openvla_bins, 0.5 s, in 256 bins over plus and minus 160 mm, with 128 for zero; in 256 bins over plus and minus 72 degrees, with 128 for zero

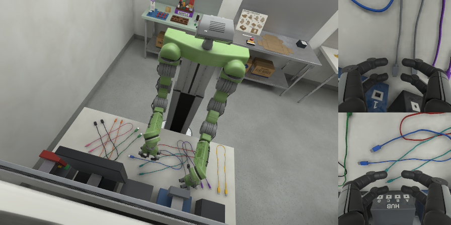R -129 284 1006, -15 61 78, 96 26 -3, 26, tips 18 -21 131, 18 21 131, -18 21 131, -18 -21 131. L 126 480 1038, -13 60 79, 97 -9 23, 26, tips 18 21 131, 18 -21 131, -18 -21 131, -18 21 131. Base. Camera 1124, 14 -57 -81

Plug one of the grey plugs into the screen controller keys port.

128 128 128 128 128 128 53 128 128 128 128 128 128 128 128 128 128 128 128 127 137 140 128 131 132 52 128 128 128 128 128 128 128 128 128 128 128 128 128 128 128
